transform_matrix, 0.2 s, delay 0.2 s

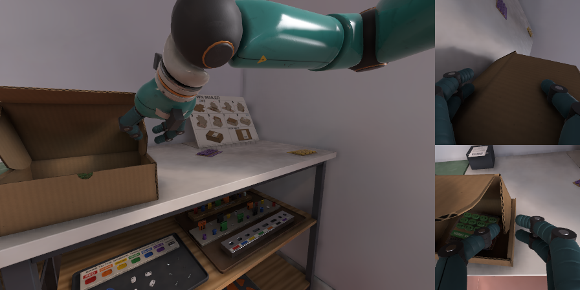R 556 -98 911, 83 15 -53, 16 -99 -3, 21, tips 0 -19 145, 12 19 146, -12 18 146. L 659 42 885, 5 -92 -39, -54 -36 76, 92, tips 0 56 145, 12 -53 147, -12 -54 147. Base. Camera 176 -45 954, 86 -47 -18, -48 -88 0
right matrix: 0.531 0.159 0.832 0.556 0.057 -0.987 0.152 -0.098 0.845 -0.033 -0.533 0.911; gripper: 0.021; thumb: 0.000 -0.019 0.145; index: 0.012 0.019 0.146; middle: -0.012 0.018 0.146
left matrix: 0.842 -0.538 0.049 0.659 -0.174 -0.356 -0.918 0.042 0.511 0.764 -0.393 0.885; gripper: 0.092; thumb: 0.000 0.056 0.145; index: 0.012 -0.053 0.147; middle: -0.012 -0.054 0.147
base: 0.000 0.000 0.000

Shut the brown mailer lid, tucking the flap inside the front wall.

right matrix: 0.578 0.066 0.813 0.542 0.000 -0.997 0.082 -0.138 0.816 -0.047 -0.576 0.922; gripper: 0.020; thumb: 0.000 -0.018 0.145; index: 0.012 0.017 0.146; middle: -0.012 0.016 0.146
left matrix: 0.841 -0.538 0.051 0.659 -0.172 -0.356 -0.919 0.042 0.513 0.764 -0.392 0.885; gripper: 0.091; thumb: 0.000 0.055 0.146; index: 0.012 -0.054 0.147
